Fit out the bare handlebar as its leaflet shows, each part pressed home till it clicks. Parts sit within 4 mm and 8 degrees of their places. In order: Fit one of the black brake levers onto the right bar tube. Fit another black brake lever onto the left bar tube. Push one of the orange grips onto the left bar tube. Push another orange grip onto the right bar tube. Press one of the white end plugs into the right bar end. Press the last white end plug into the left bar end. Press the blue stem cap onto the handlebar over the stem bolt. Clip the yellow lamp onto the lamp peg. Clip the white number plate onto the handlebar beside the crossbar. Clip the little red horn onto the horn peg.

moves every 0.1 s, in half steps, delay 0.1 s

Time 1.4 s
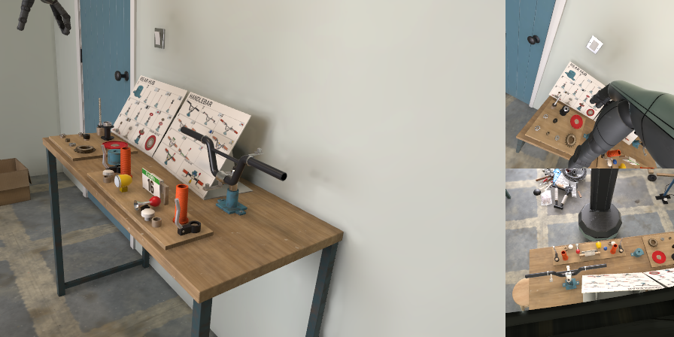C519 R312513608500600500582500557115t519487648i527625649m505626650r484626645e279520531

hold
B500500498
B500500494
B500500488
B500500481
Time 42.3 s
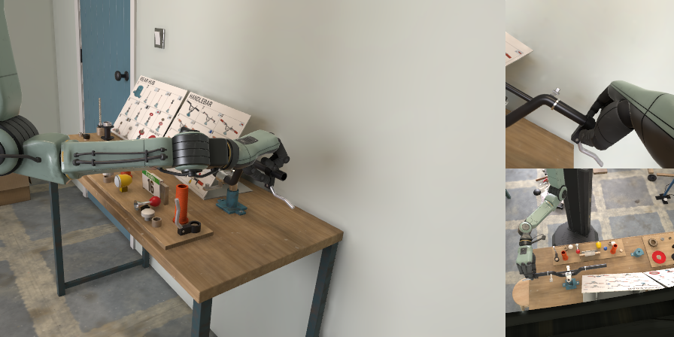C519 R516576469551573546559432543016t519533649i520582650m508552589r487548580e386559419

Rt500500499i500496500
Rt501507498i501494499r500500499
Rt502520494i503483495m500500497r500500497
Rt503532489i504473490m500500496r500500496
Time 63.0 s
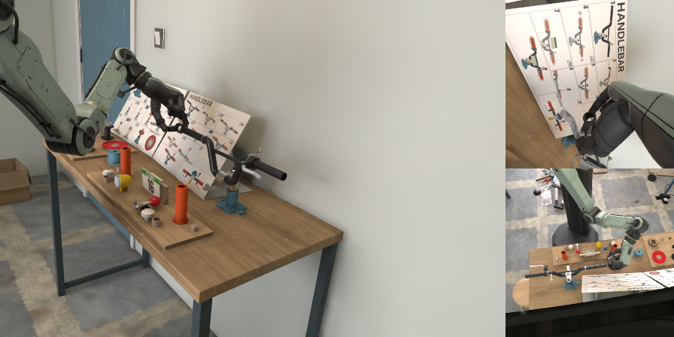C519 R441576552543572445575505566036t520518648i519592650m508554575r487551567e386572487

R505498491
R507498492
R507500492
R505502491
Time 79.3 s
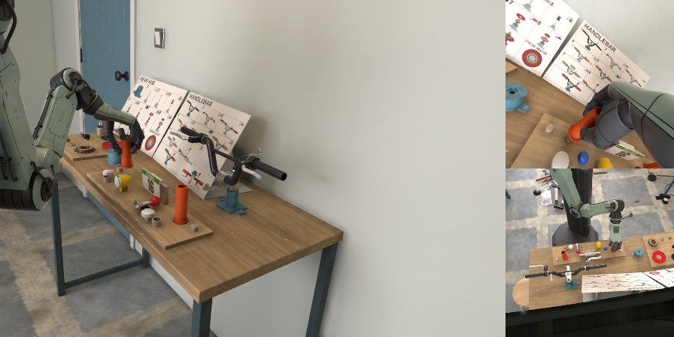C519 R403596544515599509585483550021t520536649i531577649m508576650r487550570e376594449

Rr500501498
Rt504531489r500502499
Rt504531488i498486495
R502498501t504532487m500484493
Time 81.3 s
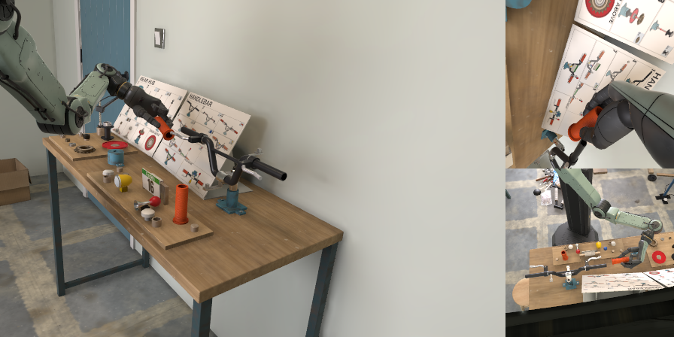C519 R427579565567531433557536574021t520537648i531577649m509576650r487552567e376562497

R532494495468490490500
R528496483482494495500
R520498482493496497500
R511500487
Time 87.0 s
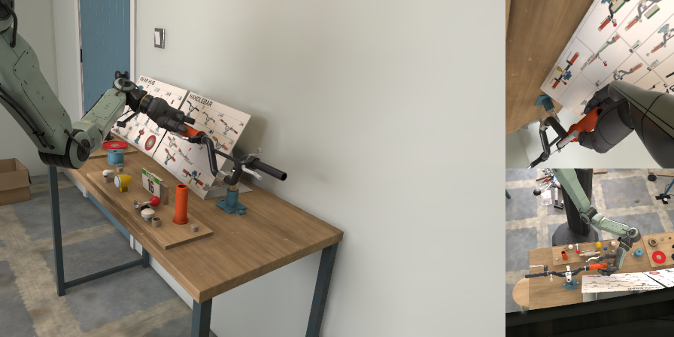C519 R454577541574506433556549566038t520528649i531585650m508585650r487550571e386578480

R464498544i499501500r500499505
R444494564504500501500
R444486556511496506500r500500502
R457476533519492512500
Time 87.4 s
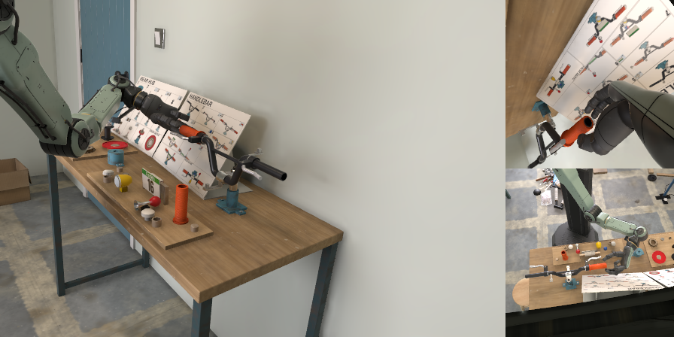C519 R446576551574508433556548567046t520524648i531589650m508589650r487548579e383573486

R476464506528490515500
R490460488532488518500
R497462480533488521500
R500462477536488522500
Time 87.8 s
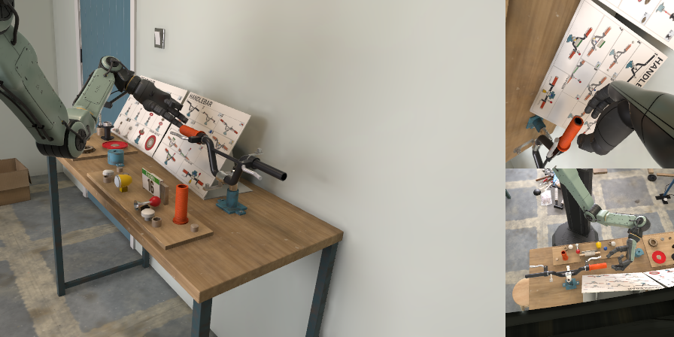C519 R441569553577531444544539581046t520523648i530589650m508589650r487549579e381574486

R509464471538488523500
R519466462539488526500
R529472451539488526500
R537478443539490528500
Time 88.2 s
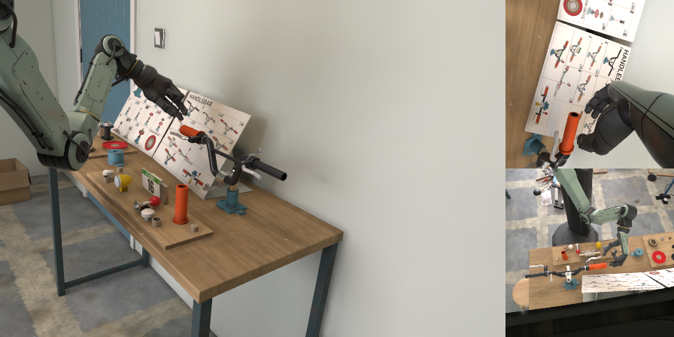C519 R443563547573559466529519594046t520523648i530589650m508589650r487549580e386579479

R541486437536492529500
R543492431534494528500
R543500426530494528500
R539508425524496528500
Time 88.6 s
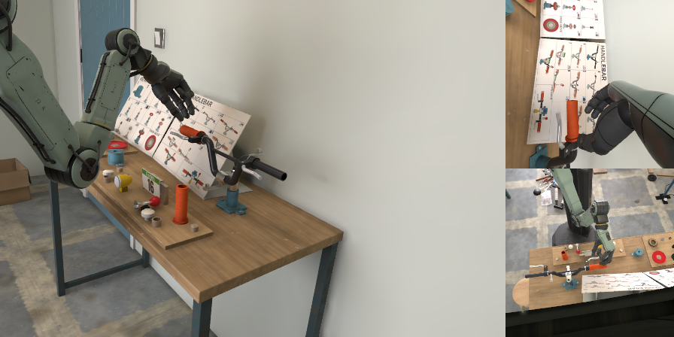C519 R451561533560580490520497598046t520523648i530589650m508589650r487549580e396585467

R537512426520498527500
R531518424515500527500
R526522420513500527500
R525524417512500526500
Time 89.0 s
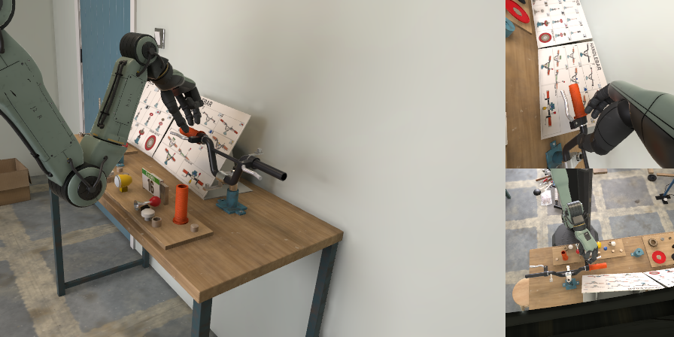C519 R457564519544590503519487597046t520523648i530589650m508589650r487549580e405589454

R522530414509502527500
R518534413508502529500
R513536411506504528500
R508538407506506528500
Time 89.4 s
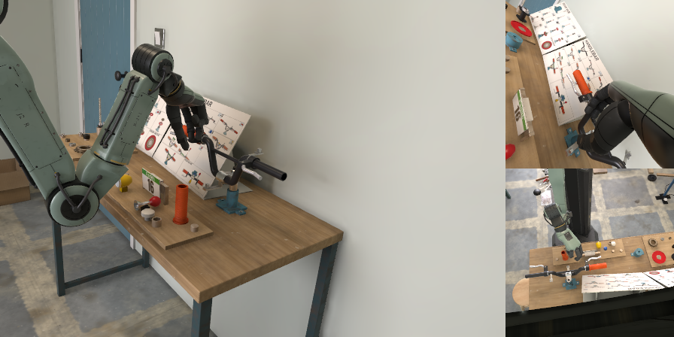C519 R461571498523597512523482596046t520523648i530589650m508589650r487549580e407593439

R504542405506508524500
R501546413505508521500
R499548442503506514500
R498546476
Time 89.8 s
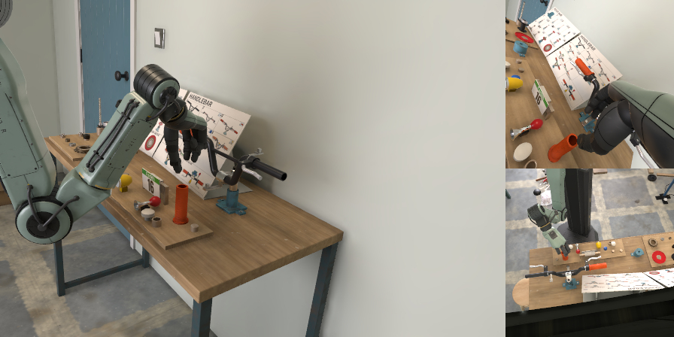C519 R461579481508598517531481593046t520523648i530589650m508589650r487549580e401596426

R500534496
R502520501
R502508501
hold
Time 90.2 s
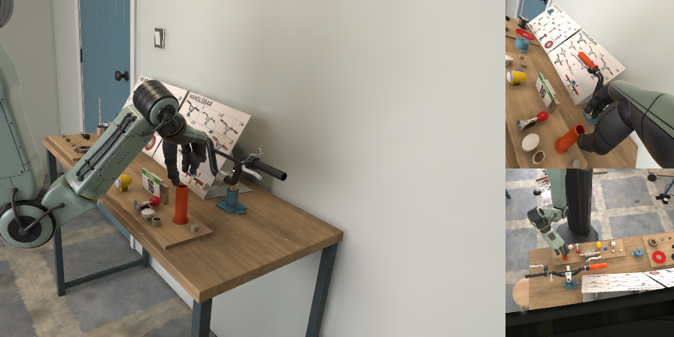C519 R461587477506598517532482593046t520523648i530589650m508589650r487549580e394598423

hold
R500520500
R500540500
R498548499499502502500
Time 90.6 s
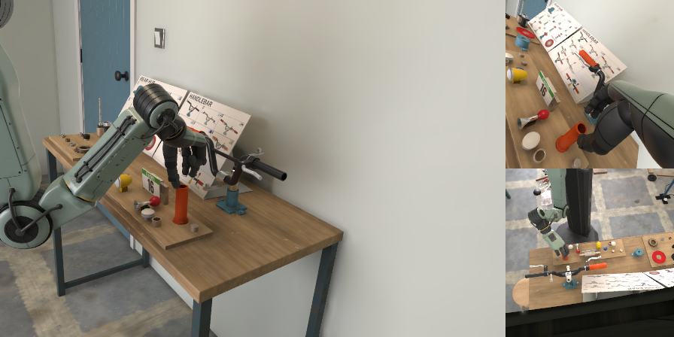C519 R461590477506598517532482593046t520523648i530589650m508589650r487549580e393598423

R499546497
R500548500
R500544500
R500536500
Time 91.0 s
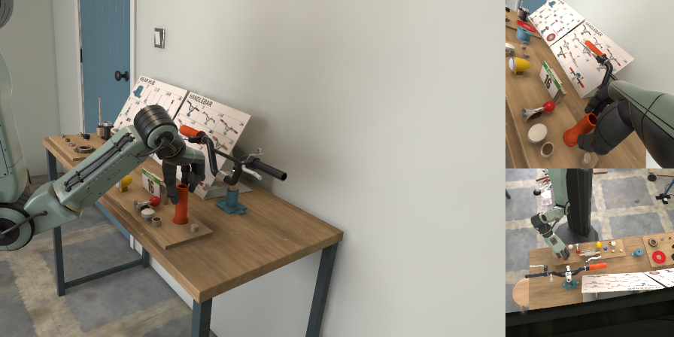C519 R460601477505599516533483593046t520523648i530589650m508589650r487549580e385599421

R500526500
R500514500
R500506500
hold
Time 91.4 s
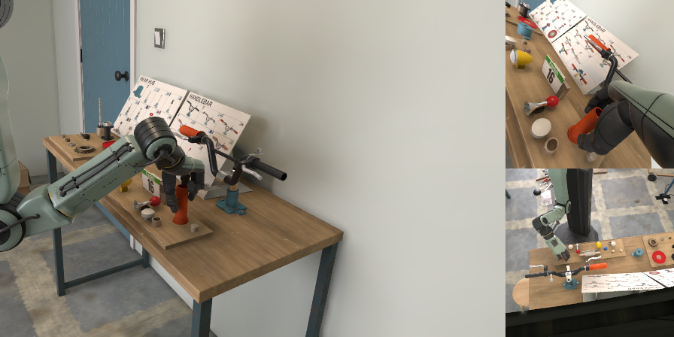C519 R461606477505599516533483593046t520523648i530589650m508589650r487549580e381599420

R500502500
hold
hold
Rt500501500i500499500m500498500
Rt500504500i500496500m500495500
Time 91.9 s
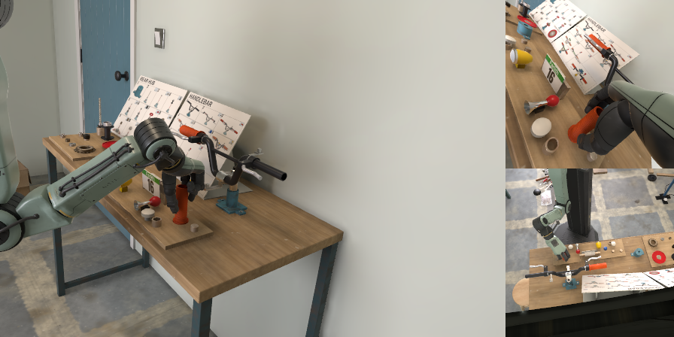C519 R461606477505599516533483593046t520523648i530589650m508589650r487549580e381599420

Ri500496500m500495500
Rt499504500i500496500m500495500
Rt499503500i500496500m500495500
Rt500503500i500496500m500495500
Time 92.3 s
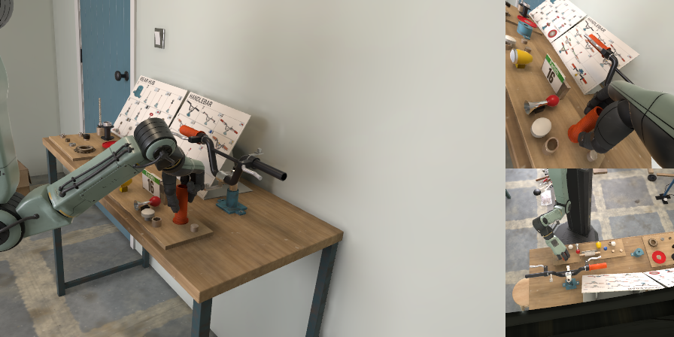C519 R461606477506599516533483593037t520527648i530585650m508583650r487549580e381599420

Rt500503500i500496500m500495500
Rt500503500i500496500m500495500
Rt500504500i500496500m500495500
Rt500504500i500496500m500499500
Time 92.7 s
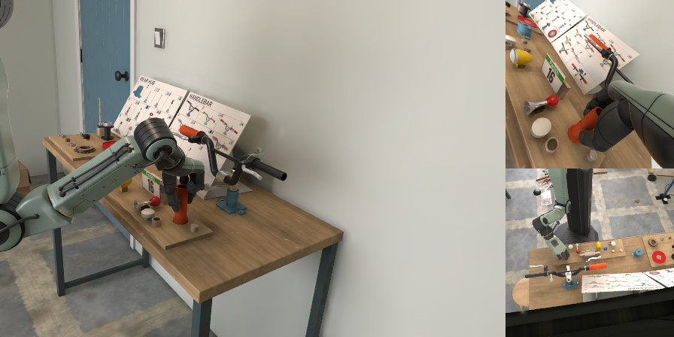C519 R461606477506599516533483593028t520531648i530579650m508576650r487549580e381599420

Rt500499500i500495500
Rt500505499i500498499m500496498
Rt501517496i499493498m499490496r500500497
Rt502520495r500500496
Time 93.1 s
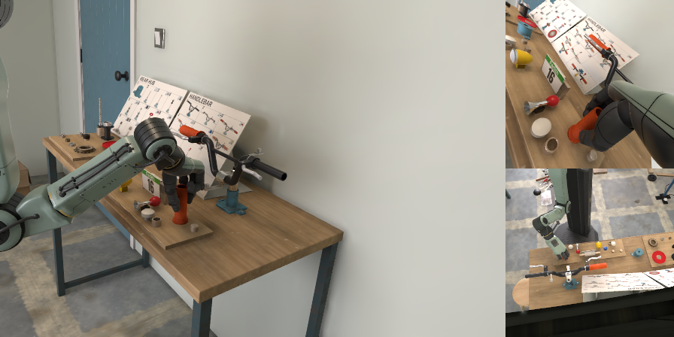C519 R461606477506599516533483593026t519531649i531576650m508576650r487549580e381599420

R500496500t502522494i499491497m499490496
R500484500t502522494i499490497m500489496r500500497
R500472500i498488497m500488496r500500497
R500466500t502523493i498489497m500489496r500500497
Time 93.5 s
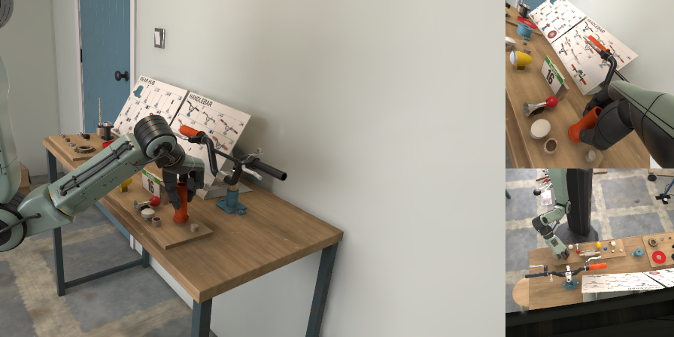C519 R461604477506599516533483593022t520534648i531576650m508574649r487549575e382599420

R500466500r500501497
R500472500t502524492i498489496r500501497
R500480500
R500488500t502525492i498488496m499488495r500501497
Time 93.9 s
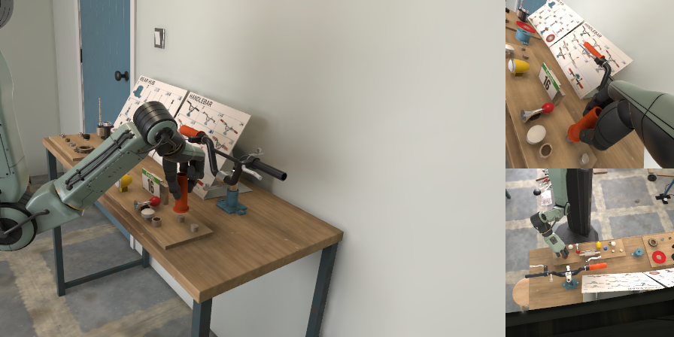C519 R461597477506599516533483593022t520534648i531576650m508574650r487550571e386599421

R500494500t502525492
Rt502526492i498487496r500501498
Rt502527491r500501499
Ri498486496m500487495
Rt503528491
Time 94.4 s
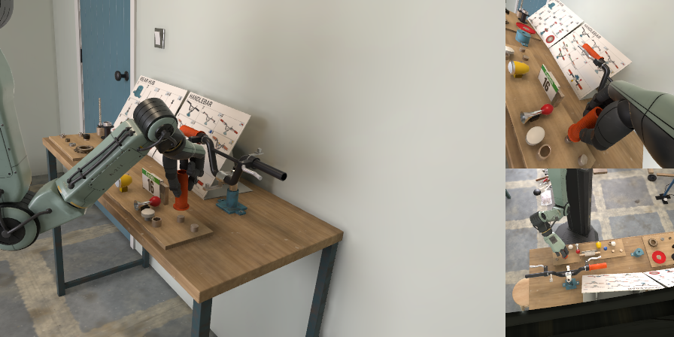C519 R461596477506599516533483593022t520534648i530576650m507573650r487551568e387599421

R504500495501502503500t503529490i498485495m500487494
R526500471508510514500m499486494
R551500445515518527500t503530490
R567502431520524538500t503532488i498484494m499485493
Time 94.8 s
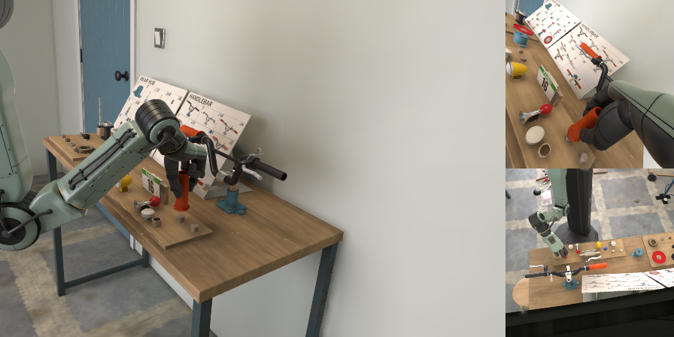C519 R463596475502598519537482591021t520534648i531576650m508573650r487551568e389598421

R570502428519526539500
R571500431519526541500m500486494
R571498437519526541500
R577496439517524541500
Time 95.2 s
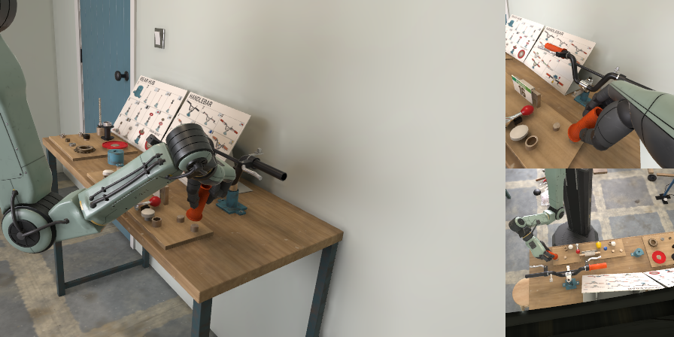C519 R475596462481592534556482581021t520534648i531575650m507573650r487551568e403596417

R578494442517524541500
R581490450516524542500
R583488457514522542500
R584486464514520542500
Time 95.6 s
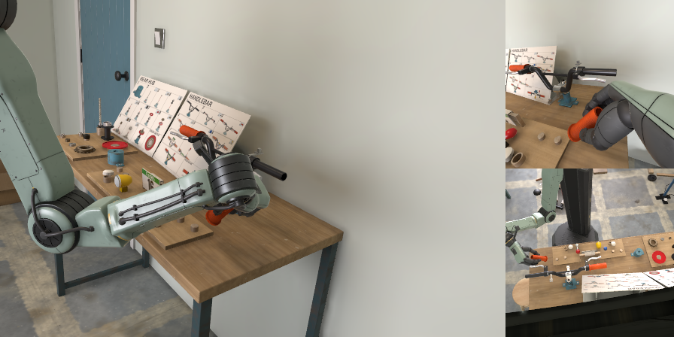C519 R493594448458573554576495565021t520534648i531576650m508573650r487551568e419590410

R584484470514520542500
R583480478512518541500
R578478485511516538500
R573478494512514537500
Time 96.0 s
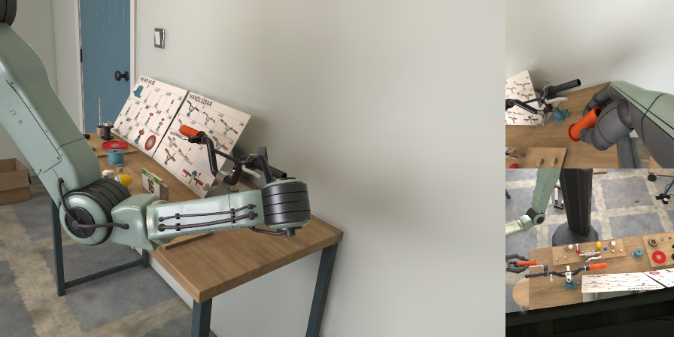C519 R509590442447553566582512556021t520534648i531576650m508573650r487551568e437579404

R568480500510514536500
R564480505508514535500
R558478509509512533500
R552478515509510531500
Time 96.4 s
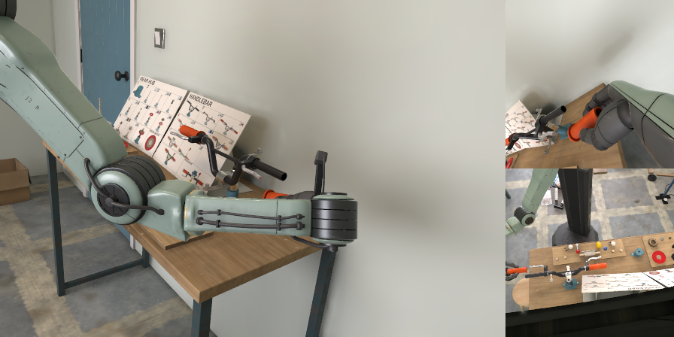C519 R527583441442526577580535549021t520534648i531576650m508573650r487551568e452565400

R547480518508510529500
R528486521505508521500
R506490528501506513500
R493496525
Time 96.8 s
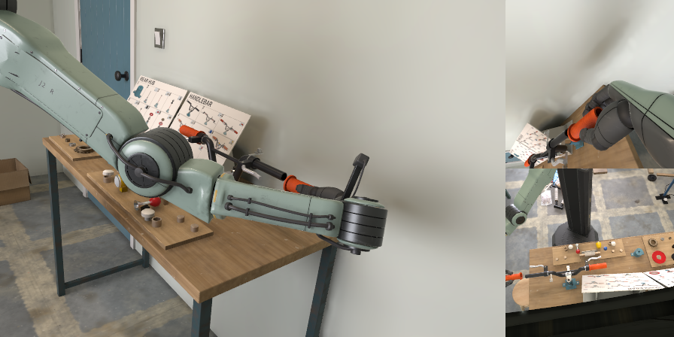C519 R536578445443508582574548547021t520534648i531576650m508573650r487551568e461553400

R491498514
R494500504
R500500500502500501500
hold
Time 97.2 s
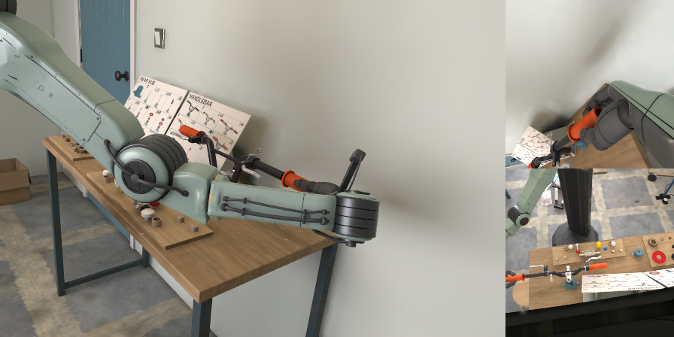C519 R535577448444507583573550546021t520534648i531576650m508573650r487551568e459557402

hold
hold
R497498503
R493498506498500499500
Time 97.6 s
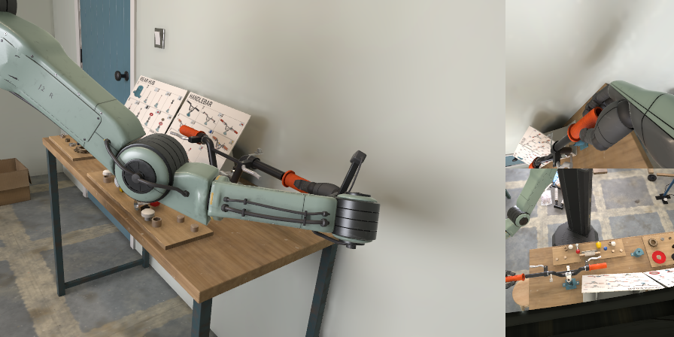C519 R535577448444506583573550546021t520534648i531576650m508573650r487551568e459556402

R491500507
R491500507
R493498508
R495500507
